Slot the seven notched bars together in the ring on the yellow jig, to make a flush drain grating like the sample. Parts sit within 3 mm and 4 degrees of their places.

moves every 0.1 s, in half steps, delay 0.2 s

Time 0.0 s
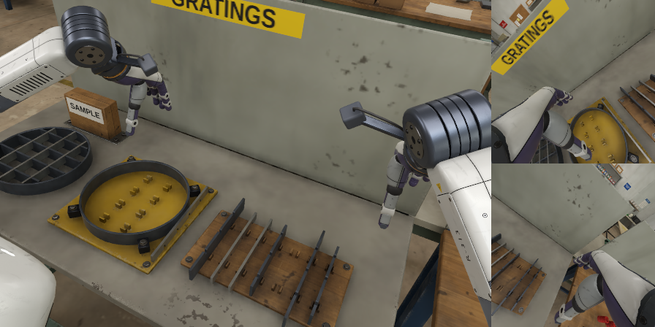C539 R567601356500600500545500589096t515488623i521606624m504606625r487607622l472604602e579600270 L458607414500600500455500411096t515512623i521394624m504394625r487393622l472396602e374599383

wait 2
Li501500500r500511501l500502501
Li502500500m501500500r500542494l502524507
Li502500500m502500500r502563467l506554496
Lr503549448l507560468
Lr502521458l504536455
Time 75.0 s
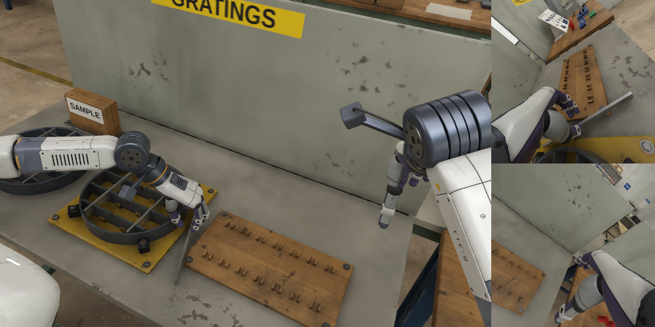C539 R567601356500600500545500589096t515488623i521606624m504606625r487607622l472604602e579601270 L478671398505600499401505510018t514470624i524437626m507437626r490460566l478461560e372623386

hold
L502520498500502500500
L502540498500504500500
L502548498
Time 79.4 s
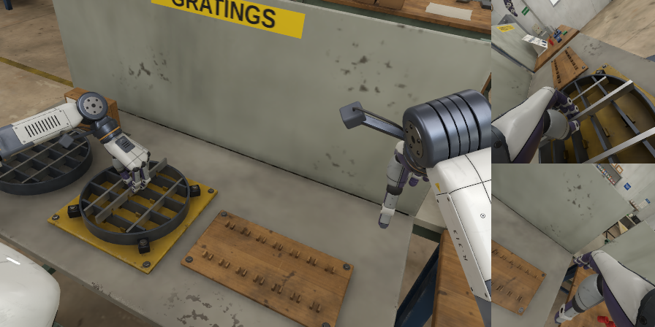C539 R567601356500600500545500589096t515488623i521606624m504606625r487607622l472604602e579601270 L440670426505600498411505544000t514462624i524447625m505446625r490458556l478459551e362627382

L500520500
L500518500
L500516498
L500512498
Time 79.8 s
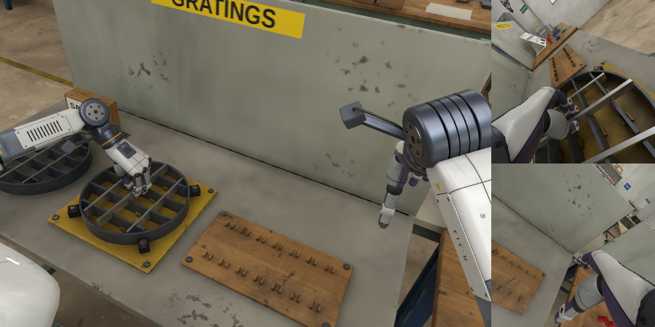C539 R567601356500600500545500589096t515488623i521606624m504606625r487607622l472604602e579601270 L440674426505600499411505544000t514462624i524447625m505446625r490458556l478459551e362629382

L500510498
L500506500
hold
hold
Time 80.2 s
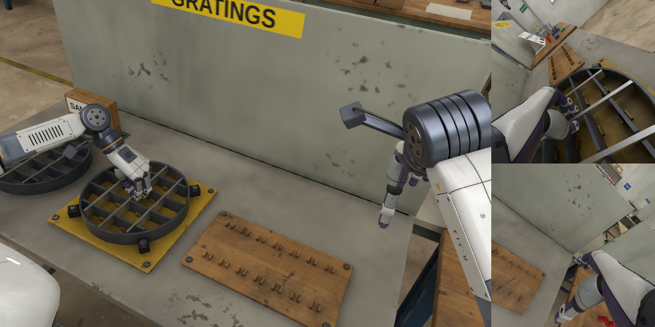C539 R567601356500600500545500589096t515488623i521606624m504606625r487607622l472604602e579601270 L440677426505600499411505544000t514462624i524447625m505446625r490458556l478459551e362630382

hold
Lt501489496i498506498m500505498
L500502500t499500500i500500501m500501500
Lt500502500i500498500m500498500
L500502500t500504500i500496500m500496500
Lt501507500i501489500m500491500r500501502l500501501
Li500491499l501503503
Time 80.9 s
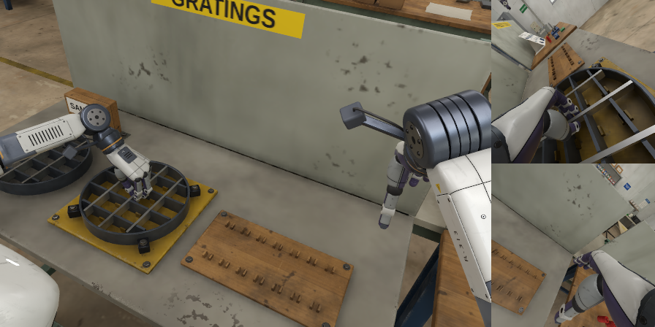C539 R567601356500600500545500589096t515488623i521606624m504606625r487607622l472604602e579601270 L440677426505600499411505544006t514465624i524445626m505444625r490458556l478459551e362630382

Lt501503501i500495500m501495500r500501506l501501505
L500488500t500507500i500492500m501491500r500501504l500500504
L500468500t500513500i500487500m501487500l500501503
L500442496m500489500r500500502l500500502
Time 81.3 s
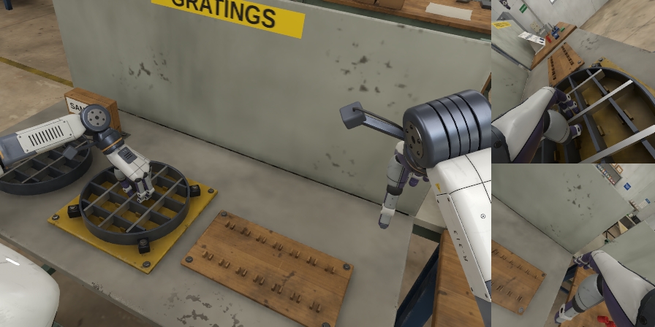C539 R567601356500600500545500589096t515488623i521606624m504606625r487607622l472604602e579601270 L440676426505600499411505544022t515472625i524434626m506435625r490460562l479461556e362630382

L499418488r500500502e492468498
L500406474r500500502l501500502e486464493
L499410450r500500502l501500502e471466484
L500424426500500500500r500500502
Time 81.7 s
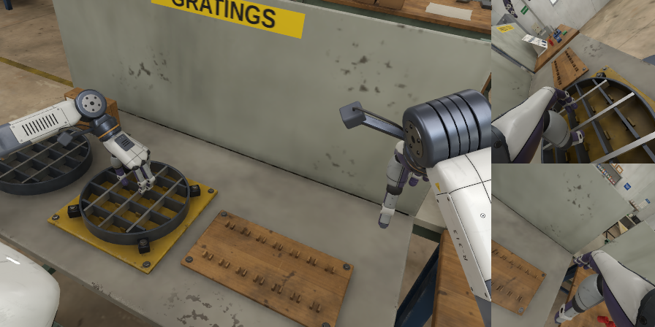C539 R567601356500600500545500589096t515488623i521606624m504606625r487607622l472604602e579601270 L440661423505600499411505544045t515483624i524423625m506424626r490460564l478461558e361624381

L498444408
L498462406
L499476414
L500486440
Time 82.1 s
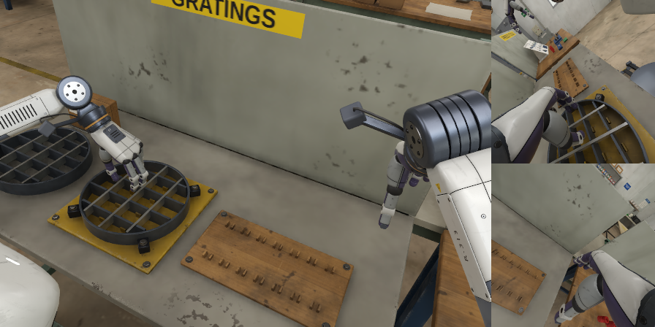C539 R567601356500600500545500589096t515488623i521606624m504606625r487607622l472604602e579601270 L440649406505600500410505544045t515484624i524423625m506424626r490460566l479461560e352621376

L500494470
L500498492
L500500500
hold
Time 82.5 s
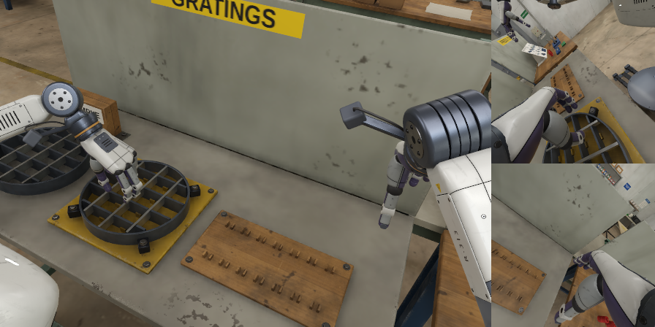C539 R567601356500600500545500589096t515488623i521606624m504606625r487607622l472604602e579601270 L440647398505600499410505544045t515484624i524423625m506424626r490460566l479461560e349621374

hold
hold
hold
hold
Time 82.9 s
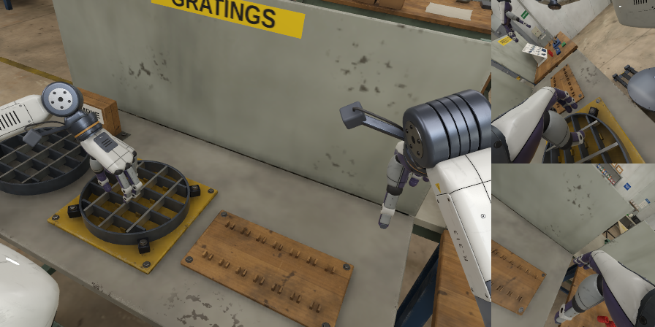C539 R567601356500600500545500589096t515488623i521606624m504606625r487607622l472604602e579601270 L440647398505600499410505544045t515484624i524423625m506424626r490460566l479461560e349621374

hold
hold
hold
hold
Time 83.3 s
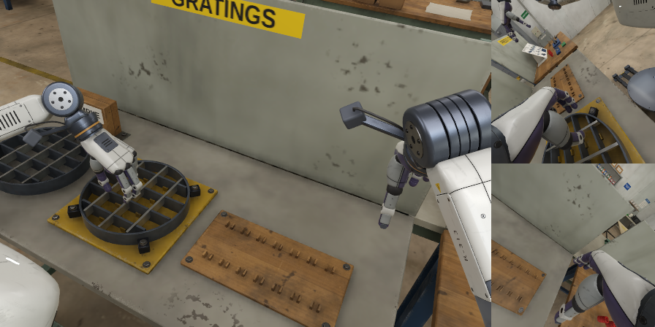C539 R567601356500600500545500589096t515488623i521606624m504606625r487607622l472604602e579601270 L440647398505600499411505544045t515484624i524423625m506424626r490460566l479461560e349621374

done
